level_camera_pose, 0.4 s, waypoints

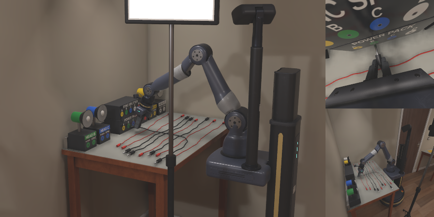R -134 727 2485, -33 93 17, 45 0 89, 14. Base. Camera 1563, 0 25 97, 100 0 0
R467682871467593517545500589014 B500500500

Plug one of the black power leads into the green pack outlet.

R464682873467593517545500589000
